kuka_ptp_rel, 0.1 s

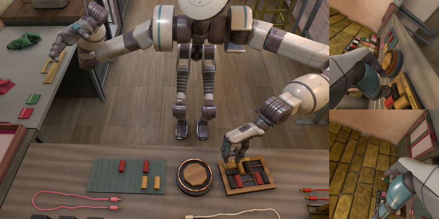R joints 40 63 54 143 53 -83 144, 526 -486 455, 92 37 15, 40 -86 -32, 119, tips 21 -14 152, 30 130 154, 6 130 155. L joints 127 62 -89 117 86 -36 -27, 753 142 93, 50 -8 -86, -20 96 -21, 12, tips 22 -35 153, 23 -82 155, 9 -54 92. Torso joints 286. Base. Camera 1211 -49 981, -61 -9 -78, -10 99 -4

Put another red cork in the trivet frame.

R: PTP_REL {A1 -0.23, A2 -0.38, A3 -0.08, A4 0.14, A5 -0.23, A6 0.09, A7 -0.18}
L: PTP_REL {A1 0.18, A2 -2.87, A3 -0.24, A4 -0.36, A5 -2.85, A6 -1.41, A7 3.42}
L: GRIP(12.3)
SET_torso({t1 2.6})
